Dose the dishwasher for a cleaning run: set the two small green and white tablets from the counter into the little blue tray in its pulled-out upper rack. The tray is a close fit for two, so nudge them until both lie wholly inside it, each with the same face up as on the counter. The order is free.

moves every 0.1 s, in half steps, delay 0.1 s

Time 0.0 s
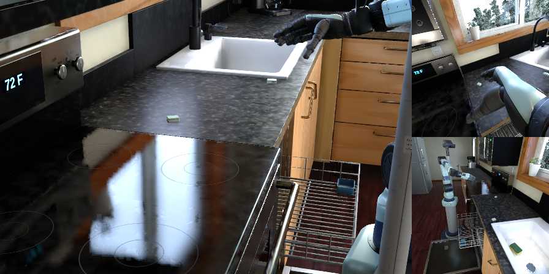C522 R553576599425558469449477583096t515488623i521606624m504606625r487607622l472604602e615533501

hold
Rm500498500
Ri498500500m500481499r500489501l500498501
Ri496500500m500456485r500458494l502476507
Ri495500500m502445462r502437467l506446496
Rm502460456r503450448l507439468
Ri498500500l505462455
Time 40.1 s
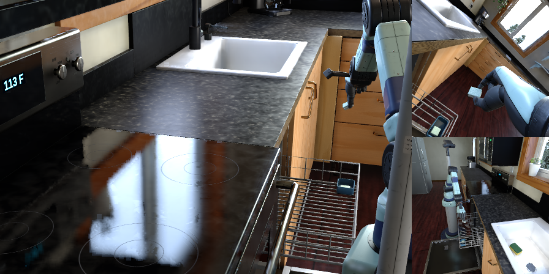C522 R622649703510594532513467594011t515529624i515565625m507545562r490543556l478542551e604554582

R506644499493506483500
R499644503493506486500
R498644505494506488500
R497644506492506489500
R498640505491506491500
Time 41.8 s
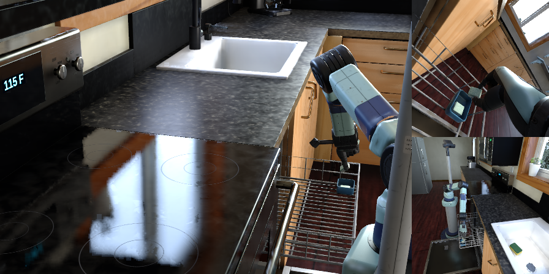C522 R624704704525594521515474596011t515529624i515565625m507545562r490543556l478542551e582594605

R502508499
R504518500503500501500
R505528502503498501500
R505540502
R503548501503498501500
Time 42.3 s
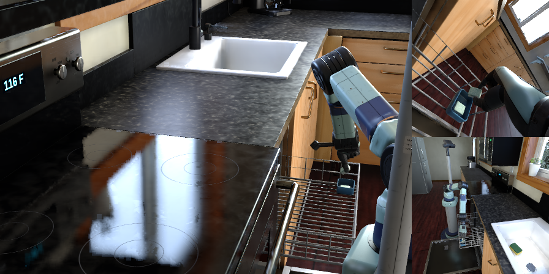C522 R624707704525594522515473595011t515529624i515565625m507545562r490543556l478542551e583595606

R500552500
R498550501
R496544502
R496536502
R498524501
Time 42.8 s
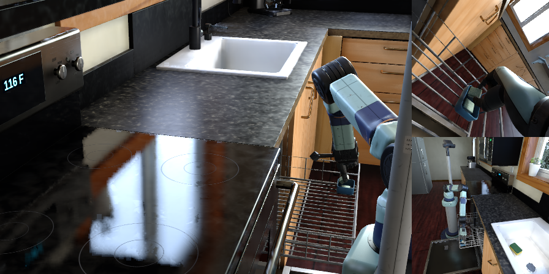C522 R624717704525594523514473595011t515529624i515565625m507545562r490543556l478542551e584602608

R498514501t501509498i501493498
Rt500503499i500497499
Rt500499500i500501500
Rt500497500i500503500
Rt500495500i500505500
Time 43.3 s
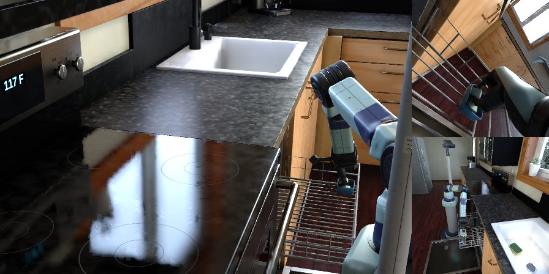C522 R624719704525594524514472595013t515528624i515566625m507545562r490543556l478542551e584605609

Rt500492500i500507500m500499505r500498504l501498503
Rt500494500i500504500m500498507l500499503
Rm500499508r500498507l500499504
Rt501497500m500500506r500500504l500499502
Rm500500505r500500502l501498504
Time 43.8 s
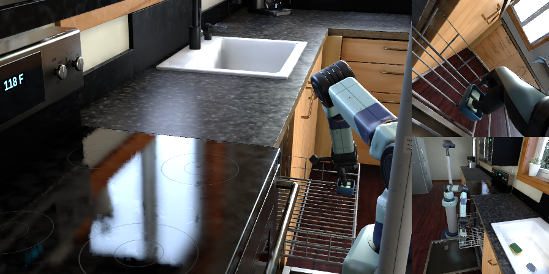C522 R624719704525594524514472595021t514522624i515573625m507543570r490541561l478541555e584605609

Rr500500502l501499504
Rl501499503
Rt501497501r500500502l500500502
Rr500500502
hold
R499498498r500499501
R498488496
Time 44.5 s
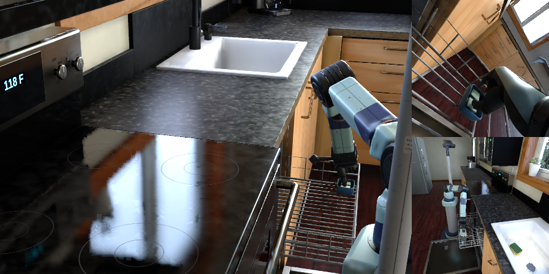C522 R624719704525594524514473595022t515521624i515573625m507543574r490541565l478539560e584605609

R495466491
R492438489t500499500
R491408482t499493499i500509500
R491384478502498504500
R496370475505498509500
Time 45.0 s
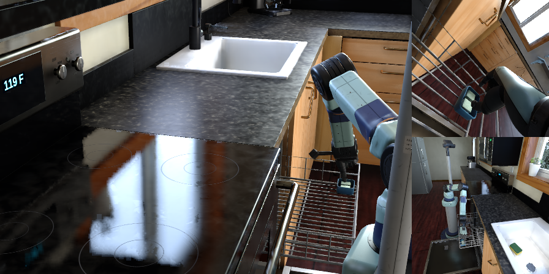C522 R623711703525594524514472595026t515517625i515575625m507543574r490540566l478539560e583598607

R502370474507496514500t500498500
R507384478508496516500
R509408482507498514500
R506436490506498511500
R503462494
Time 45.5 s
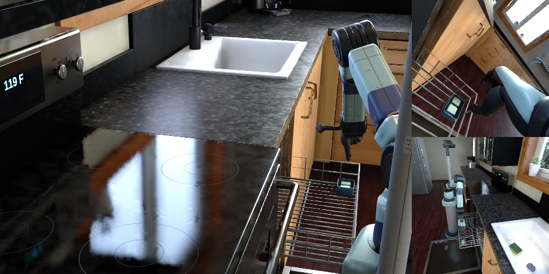C522 R623687698517594528514469594035t515512624i515581625m507543574r490540566l478539560e594574598

hold
hold
R500498500
hold
hold
hold
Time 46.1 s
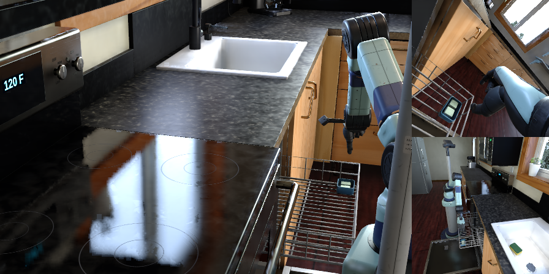C522 R623683697514594530515468594035t515512624i515581625m507543574r490540566l478539560e597570596

R500506500498502501500t500495500i500506500
R499514498496504502500t500483500i500517500
R496528497493508499500t500477499i500520500
R493542495488512499500i500516498
R490556494483518498500i501508498
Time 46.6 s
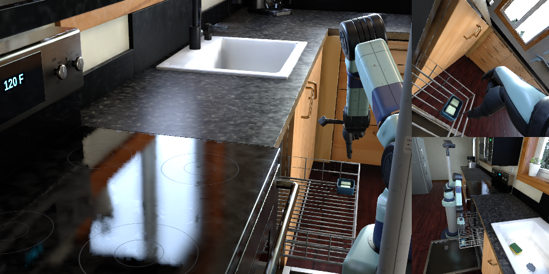C522 R623685697514595527517471594064t515492624i515601625m507543574r490540566l478539560e596571597

R491564496480524497500
R488568495478526496500
R487570496478528493500
R485570497478526493500
R484574495480524492500
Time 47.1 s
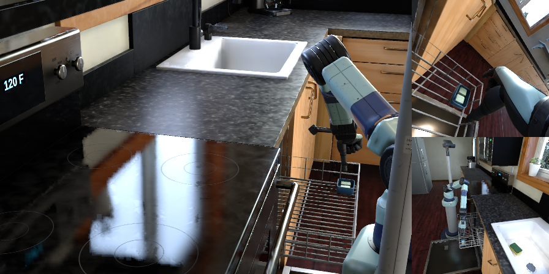C522 R621698695520597511532483593071t515488623i516606623m507543574r490540566l478539560e575586599

R486576494486518494500
R486582491
R492582493
R493580495
R496568497
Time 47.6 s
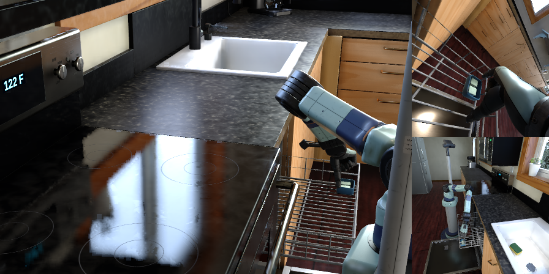C522 R619714694523597501541490591071t515488623i516606623m507543574r490540566l478539560e560609599

R499556498
R500536500
R502522499
R500510500
hold
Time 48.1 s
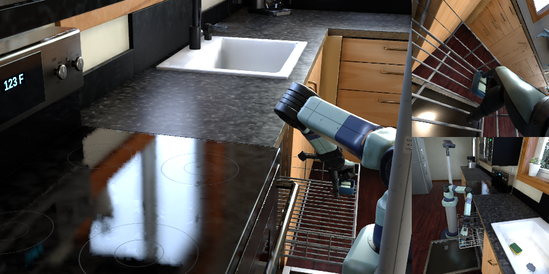C522 R618723693523597501541489591071t515488623i516606623m507543574r490540566l478539560e560618600

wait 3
R501500497
R500502496
R499502494
R499502494
R499500494
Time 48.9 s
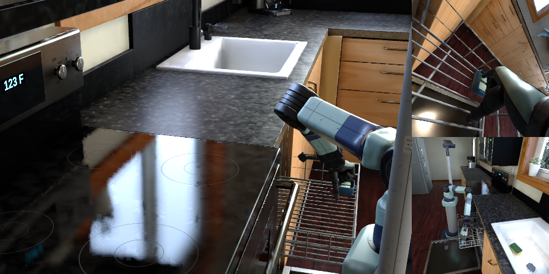C522 R618723693523597501541489591071t515488623i516606623m507543574r490540566l478539560e560618600

hold
hold
hold
R500492500
R500480500
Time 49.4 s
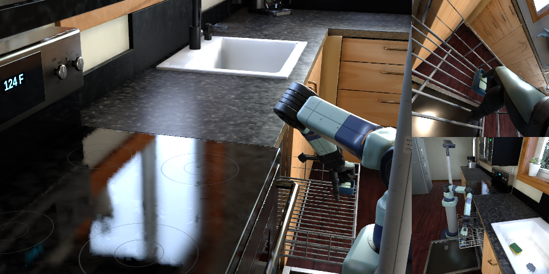C522 R618723692523597501541489591071t515488623i516606623m507543574r490540566l478539560e559617600

R500458500
R498436501
R501412502
R502394504
R503384510
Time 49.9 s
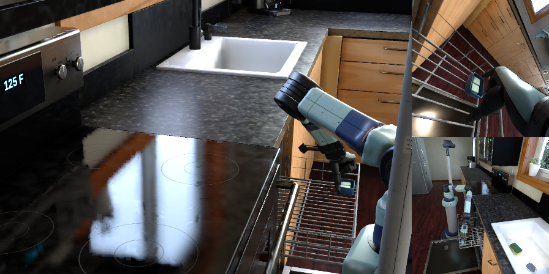C522 R618713692523597501540489591071t515488623i516606623m507543574r490540566l478539560e559610598

R502382517
R504386525
R503398528
R505416527e505470493
R505438522e504484495
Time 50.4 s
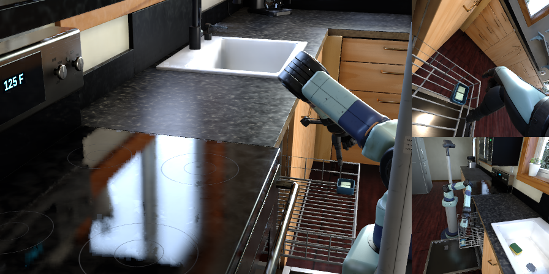C522 R619691696523597501540489591071t515488623i516606623m507543574r490540566l478539560e561596595

R503462514e501492497
R502478508e502496499
Re502498499
hold
hold
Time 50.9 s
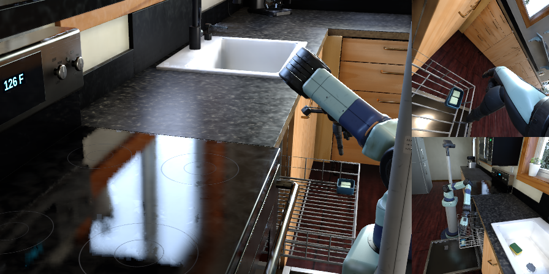C522 R619684699523597501541489591071t515488623i516606623m507543574r490540566l478539560e561594594

hold
hold
hold
hold
hold
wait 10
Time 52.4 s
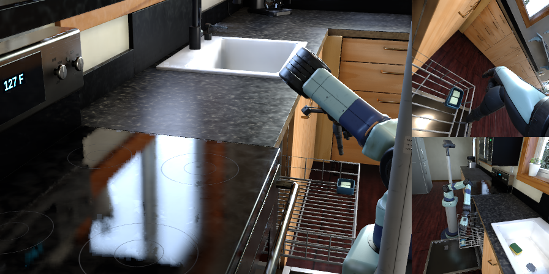C522 R619684699523597501541489591071t515488623i516606623m507543574r490540566l478539560e561594594

hold
hold
hold
hold
hold
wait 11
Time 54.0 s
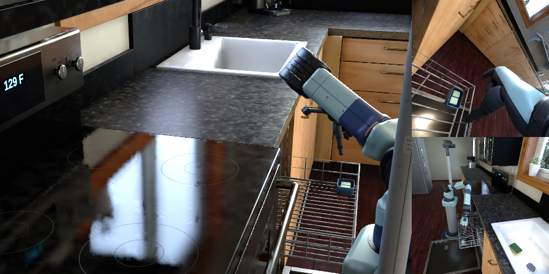C522 R619684699523597501541489591071t515488623i516606623m507543574r490540566l478539560e561594594

hold
hold
hold
hold
hold
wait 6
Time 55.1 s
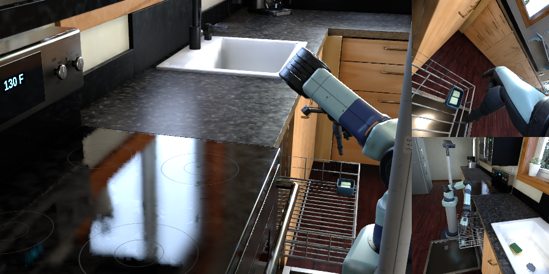C522 R619684699523597501541489591071t515488623i516606623m507543574r490540566l478539560e561594594

hold
hold
hold
hold
hold
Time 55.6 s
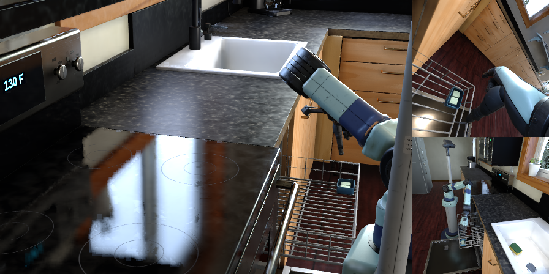C522 R619684699523597501541489591071t515488623i516606623m507543574r490540566l478539560e561594594

done
